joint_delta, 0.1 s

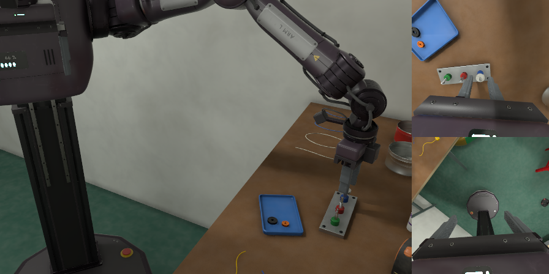R joints 160 14 -110 117 -51 59 -157, 308 15 338, 0 0 -100, 0 -100 0, 110. L joints -63 136 -7 56 -18 52 150, 503 631 59, 0 0 -100, -47 88 0, 34. Torso joints 687. Camera 1069 57 581, -82 32 -48, 37 93 0

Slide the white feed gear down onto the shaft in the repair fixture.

R500500500501500500500500 L558511471522474520483500
